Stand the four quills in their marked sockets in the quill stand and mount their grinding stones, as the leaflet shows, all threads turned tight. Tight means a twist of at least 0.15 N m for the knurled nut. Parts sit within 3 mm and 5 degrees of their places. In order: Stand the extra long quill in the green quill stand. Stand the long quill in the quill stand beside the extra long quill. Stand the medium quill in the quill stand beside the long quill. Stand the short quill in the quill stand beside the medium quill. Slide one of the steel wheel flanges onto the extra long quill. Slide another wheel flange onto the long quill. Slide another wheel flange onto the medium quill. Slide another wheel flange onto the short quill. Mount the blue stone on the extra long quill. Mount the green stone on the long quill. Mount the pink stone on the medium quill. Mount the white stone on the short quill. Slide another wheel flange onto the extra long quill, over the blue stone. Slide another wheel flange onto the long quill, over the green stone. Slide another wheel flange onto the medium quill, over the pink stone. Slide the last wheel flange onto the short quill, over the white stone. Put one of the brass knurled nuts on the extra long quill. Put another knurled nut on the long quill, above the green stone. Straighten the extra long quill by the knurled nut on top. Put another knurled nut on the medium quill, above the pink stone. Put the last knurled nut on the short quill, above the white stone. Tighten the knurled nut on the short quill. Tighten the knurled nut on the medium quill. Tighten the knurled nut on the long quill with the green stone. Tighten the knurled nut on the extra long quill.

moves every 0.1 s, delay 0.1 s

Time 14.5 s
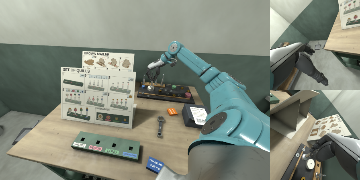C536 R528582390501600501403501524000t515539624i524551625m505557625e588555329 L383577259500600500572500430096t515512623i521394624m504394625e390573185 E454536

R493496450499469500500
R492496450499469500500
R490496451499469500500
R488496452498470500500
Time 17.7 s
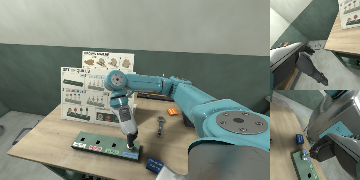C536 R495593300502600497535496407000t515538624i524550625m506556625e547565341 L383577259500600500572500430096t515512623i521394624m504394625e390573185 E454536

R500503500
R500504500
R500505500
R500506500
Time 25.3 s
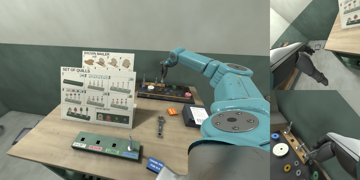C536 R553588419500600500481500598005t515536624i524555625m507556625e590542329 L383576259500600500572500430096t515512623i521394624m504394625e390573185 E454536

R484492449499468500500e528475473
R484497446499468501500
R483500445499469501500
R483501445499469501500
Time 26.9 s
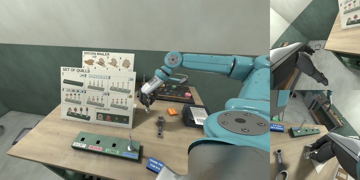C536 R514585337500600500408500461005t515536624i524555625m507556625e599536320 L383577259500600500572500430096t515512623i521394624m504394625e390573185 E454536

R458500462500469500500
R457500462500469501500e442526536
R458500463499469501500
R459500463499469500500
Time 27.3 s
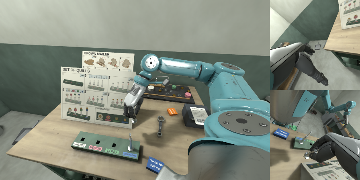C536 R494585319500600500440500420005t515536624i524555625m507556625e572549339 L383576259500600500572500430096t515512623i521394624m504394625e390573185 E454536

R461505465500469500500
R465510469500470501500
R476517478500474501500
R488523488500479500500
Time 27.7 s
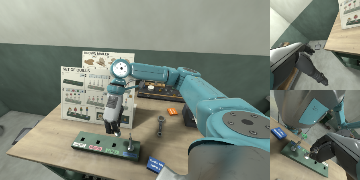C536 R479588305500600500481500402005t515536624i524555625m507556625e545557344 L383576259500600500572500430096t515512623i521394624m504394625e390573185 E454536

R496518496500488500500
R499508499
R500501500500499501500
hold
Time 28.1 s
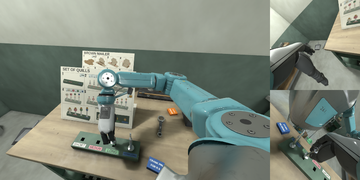C536 R477594303500600500496500400005t515536624i524555625m507556625e541559343 L383576259500600500572500430096t515512623i521394624m504394625e390573185 E454536

hold
R500500500
R500502500
R500504501499500500500
R500505501498500500500
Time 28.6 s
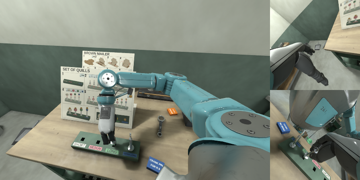C536 R477595303500600500496500400005t515536624i524555625m507556625e541560343 L383576259500600500572500430096t515512623i521394624m504394625e390573185 E454536

R500505501498500501500
R500505501
R500503501499500501500e503498500
R500502500
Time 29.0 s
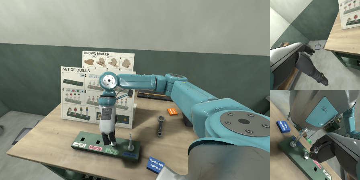C536 R477597303499600497496497400005t515536624i524555625m507556625e543561343 L383576259500600500572500430096t515512623i521394624m504394625e390572185 E454536

R500503500
R500505500
R500505500
R500505500
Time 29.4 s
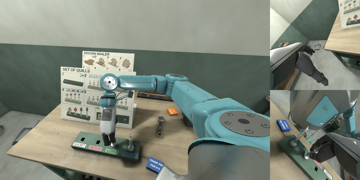C536 R476599303498600497496497400005t515536624i524555625m507556625e543561342 L383576259500600500572500430096t515512623i521394624m504394625e390573185 E454536

R500506500
R500505500t502514495m499492496
R500503500
hold
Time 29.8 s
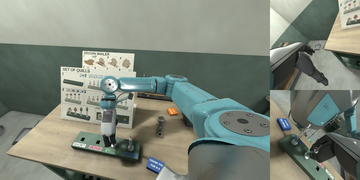C536 R476601304498600497496497400005t515536624i524555625m507556625e543562342 L383576259500600500572500430096t515512623i521394624m504394625e390573185 E454536

hold
hold
R500499500t501507498i499497499m500496498
R500498500t500499500i500499500m500499500
R500496500i500501500m500501500
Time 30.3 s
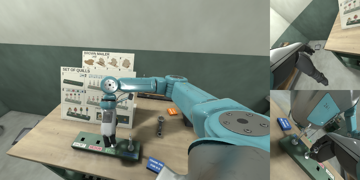C536 R476601304498600497496497400006t516535624i525555625m507556625e543562342 L383576259500600500572500430096t515512623i521394624m504394625e390573185 E454536

R500492500t500499500i500502500m500502500
R500479500t500499500i500502500m500503500
R500464500500501500500t500498500i500503500m500503500
R500453500500504499500t500492500i500510500m500509500
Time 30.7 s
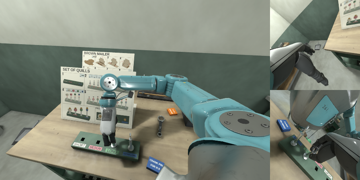C536 R476595304498600497496497400010t516533624i525558625m507559625e542559343 L383576259500600500572500430096t515512623i521394624m504394625e390573185 E454536

R501447500500508499500t500494500i499509500
R504445503500515500500e509472504
R509447508500521500500
R519453517500523500500
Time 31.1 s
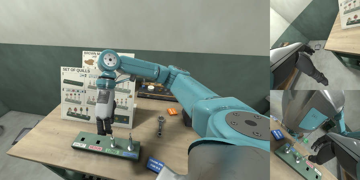C536 R478573305498600497480497402025t516527624i524567625m507567625e546548345 L383577259500600500572500430096t515512623i521394624m504394625e391573185 E454536

R528461524500523500500
R535472531500523499500
R539482534500524499500
R541490536500524499500
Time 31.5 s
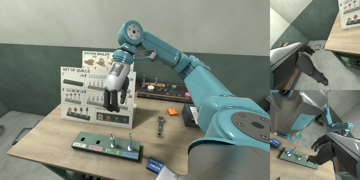C536 R490558316497600499448497415026t516527624i524567625m507567625e566542341 L383577259500600500572500430096t515512623i521394624m504394625e390573185 E454536

R542495537500523500500
R542499538500523499500
R541501539500523499500
R538502541500523499500
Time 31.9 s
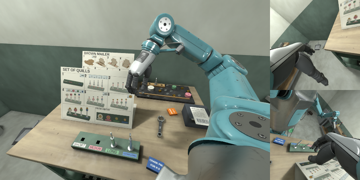C536 R506556329497600499424497435026t516527624i524567625m507567625e584540333 L383577259500600500572500430096t515512623i521394624m504394625e390573185 E454536

R535502544501523499500
R531502547501523499500
R527502549500524499500
R521502552500524499500
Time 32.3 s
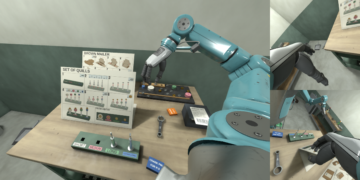C536 R522557351498600500405498468026t516527624i524567625m507567625e597536322 L383577259500600500572500430096t515512623i521394624m504394625e390573185 E454536

R515503554501524499500
R509503556501523499500
R503502556501523500500
R497502556501524500500
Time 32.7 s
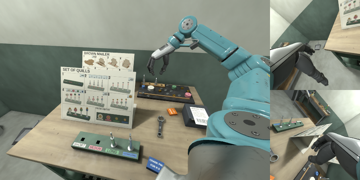C536 R528557374499600500400499503026t516527624i524567625m507567625e592538327 L383577259500600500572500430096t515512623i521394624m504394625e390573185 E454536

R493502556501524499500
R489503556500523499500e466504524
R486504556501523499500
R485505554501524499500
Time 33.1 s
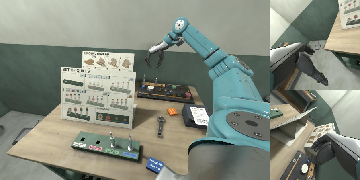C536 R526559398499600499407499536026t516527624i524567625m507567625e578540336 L383577259500600500572500430096t515512623i521394624m504394625e390573185 E454536

R485510552501524499500
R486516550501524499500
R487521547502524500500
R488529540502523500500
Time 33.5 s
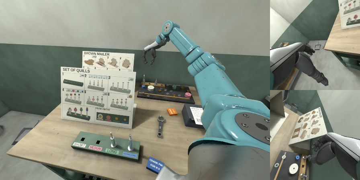C536 R521564419500600499425501567026t516527624i524567625m507567625e561540343 L383577259500600500572500430096t515512623i521394624m504394625e390573185 E454536

R490536531501523499500
R492542521501524499500
R494544512501523499500
R496546505501518500500
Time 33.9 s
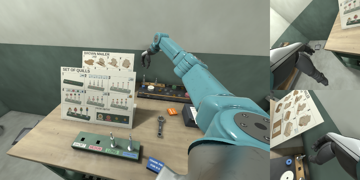C536 R519580431500600499453501588026t516527624i524567625m507567625e555545344 L383577259500600500572500430096t515512623i521394624m504394625e390573185 E454536

R497545502501512500500
R498541500501506500500
R498534499
R500520500
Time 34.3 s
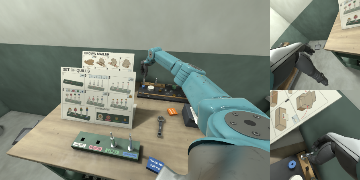C536 R518598431501600500467500594026t516527624i524567625m507567625e556553343 L383577259500600500572500430096t515512623i521394624m504394625e390573185 E454536

hold
R499500500
Re501496501
hold
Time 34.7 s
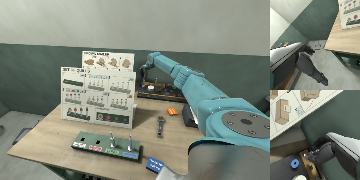C536 R518601432500600500467500594026t516527624i524567625m507567625e556553343 L383577259500600500572500430096t515512623i521394624m504394625e390573185 E454536

hold
hold
R501509500t500502500i500497500m500497500
R501516500t500504500i500495500m500495500
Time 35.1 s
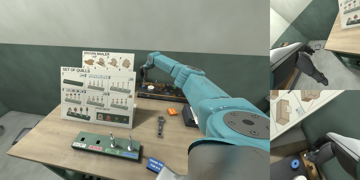C536 R518601431500600500466500594026t516527624i524567625m507567625e556552343 L383576259500600500572500430096t515512623i521394624m504394625e390573185 E454536

R500514500i500495500m500495500
R499507500t499504500i500495500m500495500
Rt499503500i500495500m500495500
Rt500503500i500495500m500495500
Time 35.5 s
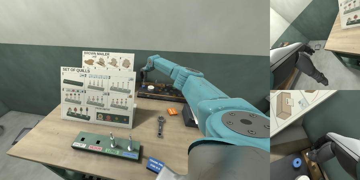C536 R518606431500600500466500594016t515531624i524561625m507562625e556554343 L383576259500600500572500430096t515512623i521394624m504394625e390573185 E454536

Rt500501500i500494500m500495500
Rt500499500i500494500m500499500
Rt500503499i499498499m500498499
Rt501510497i499498498m499496497
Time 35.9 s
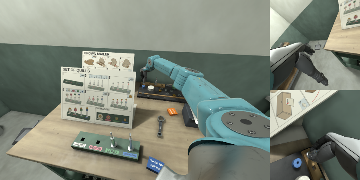C536 R518606431500600500466500594011t515531624i524556626m507558626e555554343 L383576259500600500572500430096t515512623i521394624m504394625e390573185 E454536

Rt501513497i499497498m499495498
R500498500t501511497i499496498
R500486500500498500500i499495498m500495498
R500472499500493500500
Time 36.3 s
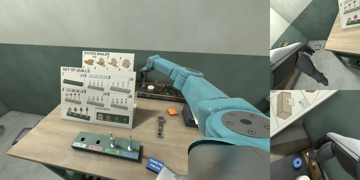C536 R518606431501600500466500594008t515534624i524556625m506557626e556554343 L383576259500600500572500430096t515512623i521394624m504394625e390573185 E454536

R502462493500482500500
R504460484500472500500t501510497m500494497
R507465474500467500500t501511496i498494498
R508472465499466500500t501513496i498493498m499493497
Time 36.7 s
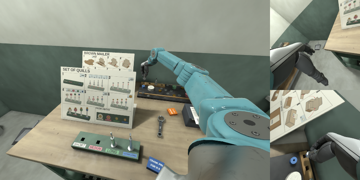C536 R519592428501600500445500584008t515534624i524556625m507557625e560550343 L383576259500600500572500430096t515512623i521394624m504394625e390573185 E454536

R509480458499466500500t501514496
R510486455499466501500
R511489454499467501500
R510490454499468500500
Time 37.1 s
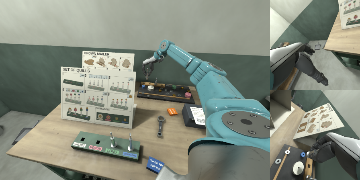C536 R523583410500600501409500542007t515535624i524556626m506557625e576547337 L383576259500600500572500430096t515512623i521394624m504394625e390573185 E454536

R510491454499468500500
R510491454499468500500
R510491454499469500500
R509491453499470500500
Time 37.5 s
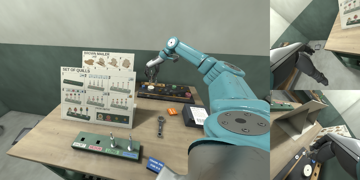C536 R527578390500600501400500497007t515535624i524556626m506557625e585544333 L383576259500600500572500430096t515512623i521394624m504394625e390573185 E454536

R507492453498471500500
R504493453498472499500
R499494453499473499500t500513496i499492497
R495494452499473500500
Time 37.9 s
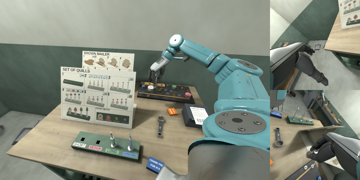C536 R529575371500600501410501457007t515535624i524556626m506557625e591540328 L383576259500600500572500430096t515512623i521394624m504394625e390573185 E454536

R491496453499474500500
R486497454499476500500
R481498456498477500500
R476500459498477500500
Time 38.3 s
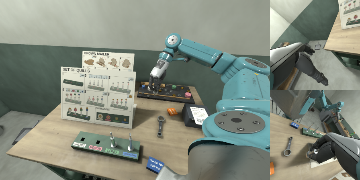C536 R526574353500600501429501430007t515535624i524555625m506557625e592539327 L383576259500600500572500430096t515512623i521394624m504394625e390573185 E454536

R472502462499478500500e479512516
R468502465500480500500e474512518
R465503468500481500500
R462505472499481500500
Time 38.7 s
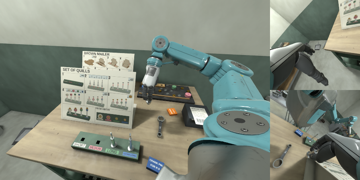C536 R512574335500600501458501409007t515535624i524555625m506557625e580545336 L383577259500600500572500430096t515512623i521394624m504394625e390573185 E454536

R460506475499482500500
R459506477499483500500
R459506478499484500500
R458506479500485501500
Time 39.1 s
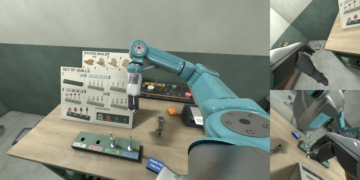C536 R495577325501600500483500401007t515535624i524555625m506557625e558553343 L383576259500600500572500430096t515512623i521394624m504394625e390573185 E454536

R458506480500486501500
R458506480500486501500e447505501
R459508479500487500500e448503497
R459510479500487500500e451499494
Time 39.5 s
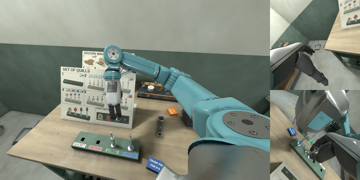C536 R477579316500600500504500400007t515535624i524555625m506557625e535556343 L383576259500600500572500430096t515512623i521394624m504394625e390573185 E454536

R461515481500488501500e455497492
R464519483500488501500e460500490
R472526487500488501500
R481529491500489501500
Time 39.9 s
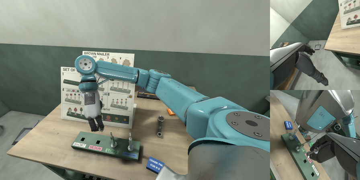C536 R461587308501600499523499403007t515535624i524555625m506557625e517557339 L383577259500600500572500430096t515512623i521394624m504394625e390573185 E454536

R491530495500491501500
R497527498501494501500
R500516500501497500500
R501505500500499500500
